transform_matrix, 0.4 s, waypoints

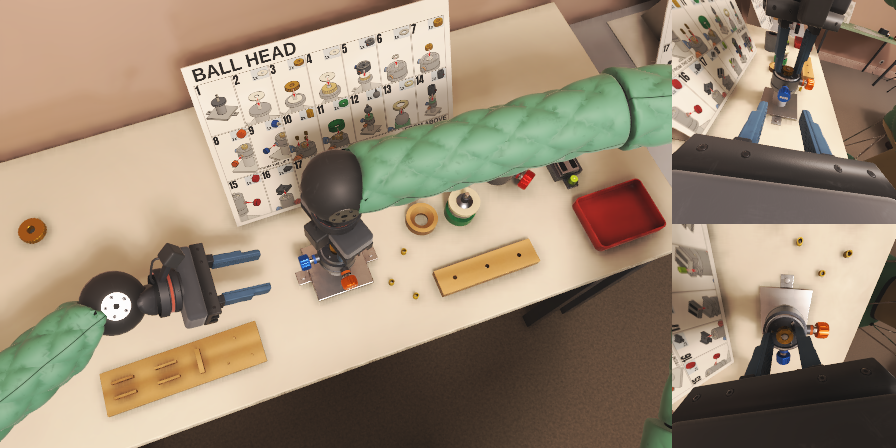R 590 19 111, 0 0 -100, -93 -36 0, 32. L 578 148 107, 8 -94 -34, -100 -8 0, 45. Camera 295 99 950, 36 -10 -93, -26 -97 0
right matrix: 0.365 -0.931 0.003 0.590 -0.931 -0.365 0.001 0.019 0.000 -0.003 -1.000 0.111; gripper: 0.032
left matrix: 0.030 -0.997 0.077 0.578 -0.339 -0.083 -0.937 0.148 0.940 0.002 -0.340 0.107; gripper: 0.045

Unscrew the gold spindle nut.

right matrix: 0.365 -0.931 0.003 0.589 -0.931 -0.365 0.002 0.019 -0.001 -0.003 -1.000 0.111; gripper: 0.010
left matrix: 0.030 -0.997 0.077 0.577 -0.339 -0.083 -0.937 0.148 0.940 0.002 -0.340 0.108
